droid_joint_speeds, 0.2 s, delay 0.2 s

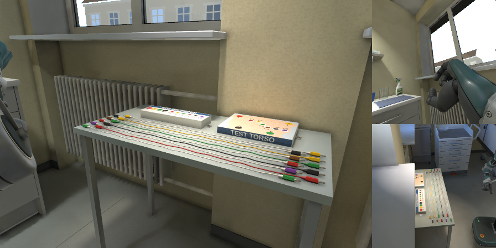R joints 12 29 -72 125 65 12 -9, 256 205 311, -1 98 -19, 60 16 79, 9, tips 17 30 107, 18 65 108, 6 43 75, -10 40 66, -21 39 60. Torso joints 778. Base. Camera 93 -643 338, 74 59 -32, 62 -78 1

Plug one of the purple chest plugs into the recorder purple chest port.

[0.19, 0.42, -0.07, 0.13, -1.97, -0.88, 2.34, 0.90, 0.000, 0.000, 0.000, 0.000, 0.000, 0.000, 0.000, 0.000, 0.000, 0.000, 0.000, 0.000, 0.000, 0.000, 0.000, 0.000, 0.000, 0.000, 0.00]
